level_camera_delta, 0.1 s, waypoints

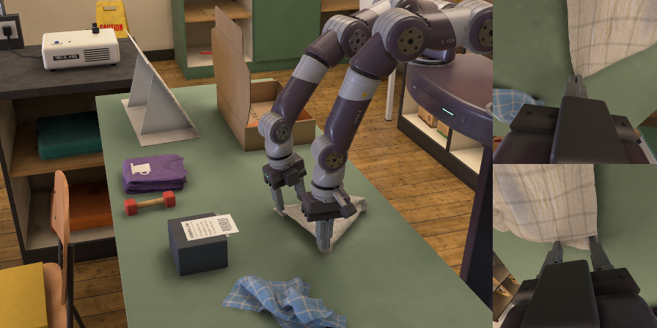R 105 794 1303, 19 98 10, -87 22 -45, 52. L 165 781 1107, -1 100 0, 97 1 23, 1. Base. Camera 815, 0 47 89, 100 1 0

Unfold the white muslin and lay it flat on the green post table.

R501502501500501500500 L501500490499500499499 B500500500
